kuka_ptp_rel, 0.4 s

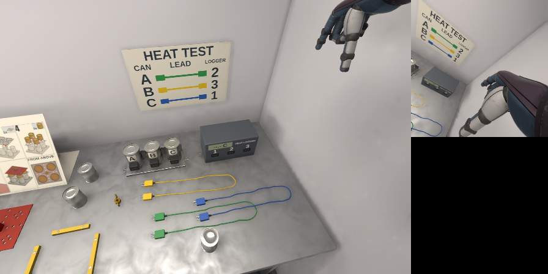R joints -15 135 32 99 115 -60 33, 481 -256 556, 0 0 -100, 100 0 0, 61, tips 13 -11 103, 13 89 104, 5 36 63, -8 33 56, -18 33 50. Torso joints 827. Base. Head -1 46. Camera 124 -9 700, 70 -1 -71, -2 -100 0

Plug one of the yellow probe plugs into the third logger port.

PTP_REL {A1 1.09, A2 -0.75, A3 -0.32, A4 0.82, A5 -0.21, A6 -0.32, A7 0.08}
GRIP(60.8)
SET_base({forward 92.9, left 46.6, turn_left 10.28})
